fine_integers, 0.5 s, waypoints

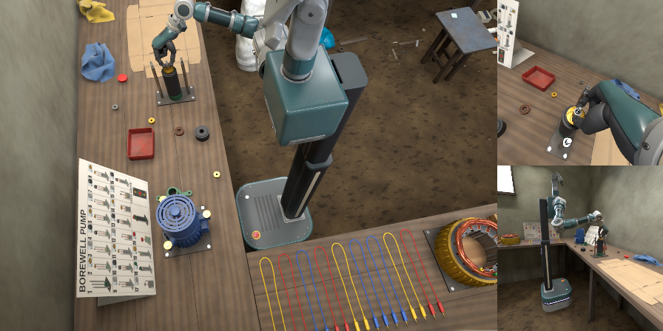R 390 -446 1004, 0 35 -94, 100 -1 -1, 5, tips 15 33 124, 16 60 125, 7 45 63, -10 43 56, -22 42 50. Base. Camera 309 526 2036, -12 -42 -90, -98 22 3
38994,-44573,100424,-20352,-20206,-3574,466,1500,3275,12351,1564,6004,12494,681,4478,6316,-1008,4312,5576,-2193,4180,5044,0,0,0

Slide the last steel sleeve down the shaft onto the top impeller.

38971,-44564,100380,-20351,-20204,-3566,970,1522,2966,12362,1551,6300,12508,678,4479,6306,-1020,4335,5562,-2154,4181,5035,-14,-93,-4
